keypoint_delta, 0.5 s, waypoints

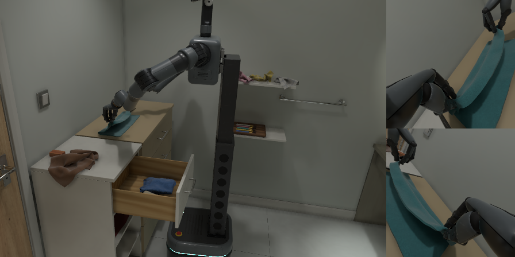R -419 688 2068, -24 97 -7, -93 -25 -26, 2, tips 16 32 125, 24 50 125, 6 52 126, -13 47 121. L -474 688 1753, -12 99 8, 78 15 -61, 0, tips 16 -38 124, 24 -55 125, 6 -54 125, -13 -47 121. Base. Camera 1735, 2 38 92, 100 -5 0

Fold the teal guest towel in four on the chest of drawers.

R531538498483496494491496497t503526491i499487495m500490495r499501500 L525536494491499508498499502t503477491i499514494m500509496r500499500 B500500500
